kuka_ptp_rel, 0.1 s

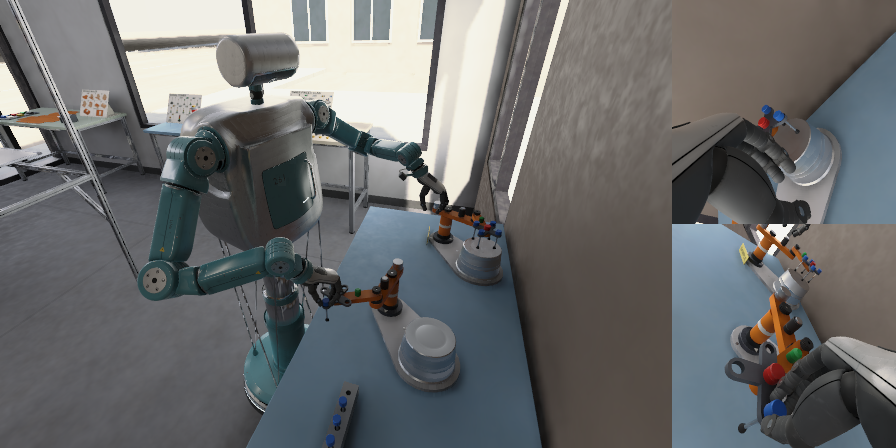R joints 9 40 -26 122 50 -69 -17, 359 -164 203, 3 0 -100, 56 83 2, 12, tips 16 33 124, 21 61 125, 4 58 125. L joints 11 57 -14 114 35 -71 42, 450 390 254, 0 0 -100, -98 -21 0, 31, tips 15 -24 124, 22 -70 126, 4 -70 125. Torso joints 460. Base. Camera 761 -677 852, -49 70 -53, 83 56 -3

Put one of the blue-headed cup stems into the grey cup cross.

R: GRIP(0.0)
R: SET_thumb({thumb_x 0.0, thumb_y -3.0, thumb_z 1.0})
R: SET_index({index_x 0.1, index_y 0.9, index_z -0.1})
L: GRIP(31.4)
